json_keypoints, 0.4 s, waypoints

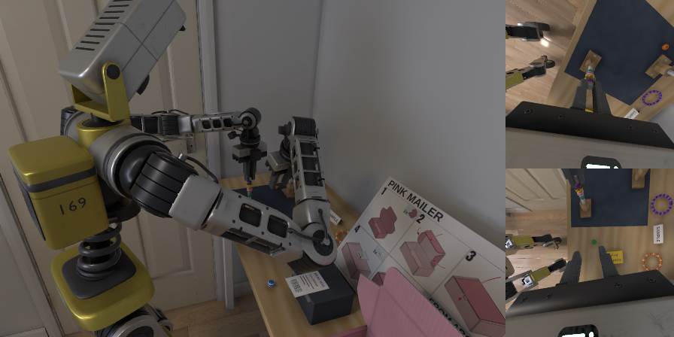R 442 -136 224, 11 41 -91, 97 -26 0, 33. L 488 37 163, -1 0 -100, 98 -17 -1, 12. Base. Camera -157 -646 648, 63 65 -44, 72 -69 0
{"right": {"points": [428.6, -184.6, 332.4, 416.6, -128.8, 223.5, 467.7, -142.6, 223.7]}, "left": {"points": [488.4, 36.3, 282.5, 503.6, 34.0, 162.4, 471.9, 39.5, 162.6]}, "base": [0.0, 0.0, 0.000]}

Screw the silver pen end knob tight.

{"left": {"points": [488.6, 36.6, 282.5, 494.7, 24.5, 162.4, 481.1, 49.3, 162.6]}}
